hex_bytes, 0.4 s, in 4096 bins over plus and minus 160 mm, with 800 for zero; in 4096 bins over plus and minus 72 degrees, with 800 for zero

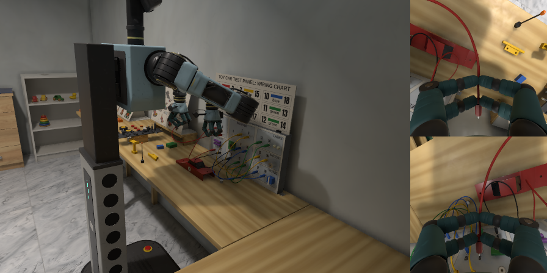R 50 399 1186, 4 99 -15, -34 16 93, 0, tips 19 -6 110, 19 8 110, -19 10 108, -19 -9 108. L -117 402 1353, 0 100 -1, -87 0 49, 0, tips 19 6 110, 19 -7 110, -19 -9 109, -19 9 109. Base. Camera 593, 2 31 95, 100 -5 0

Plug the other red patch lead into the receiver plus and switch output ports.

63C8C688981A7D870EFFF80080080080080080080080080080080080070D7738458057FB908FFF800800800800800800800800800800800800800800800
